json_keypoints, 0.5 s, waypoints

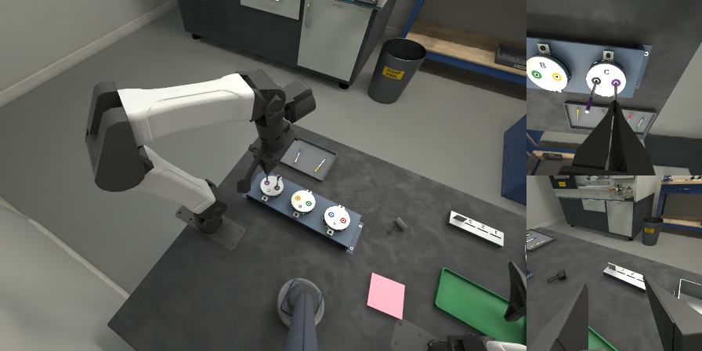R 283 -369 128, 80 53 -27, 58 -81 14, 75. L 221 211 112, 25 -2 -97, 10 99 1, 4. Camera -99 36 633, 48 28 -83, 51 -86 0
{"right": {"points": [186.9, -432.1, 160.2, 256.0, -330.4, 121.1, 310.7, -406.9, 134.3]}, "left": {"points": [190.4, 212.9, 228.5, 221.8, 222.5, 112.5, 219.3, 198.7, 112.3]}}

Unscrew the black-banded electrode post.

{"right": {"points": [186.8, -432.1, 160.3, 256.0, -330.4, 121.1, 310.7, -407.0, 134.3]}, "left": {"points": [202.0, 185.4, 228.2, 211.9, 217.2, 112.5, 228.6, 205.2, 112.5]}}
